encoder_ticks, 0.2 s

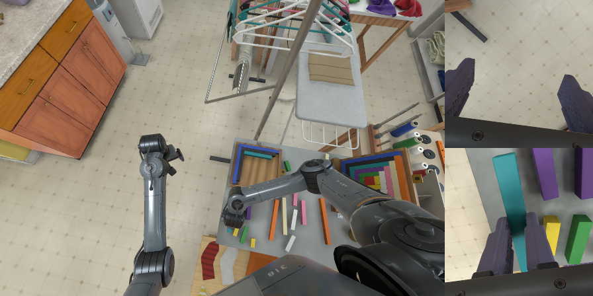R joints 28 24 -92 96 -57 -57 -1, 183 -58 954, 0 0 -100, -56 -83 0, 18. L joints 16 -5 -18 87 3 -104 16, 502 100 1129, 0 0 -100, 0 100 0, 94. Torso joints 756. Base. Camera 211 -23 1864, 33 -15 -93, -41 -91 0
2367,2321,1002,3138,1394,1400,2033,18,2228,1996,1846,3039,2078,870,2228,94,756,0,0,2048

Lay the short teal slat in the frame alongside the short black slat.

2387,2353,1027,3156,1360,1424,2034,0,2229,1996,1845,3038,2078,870,2228,94,756,0,0,2048
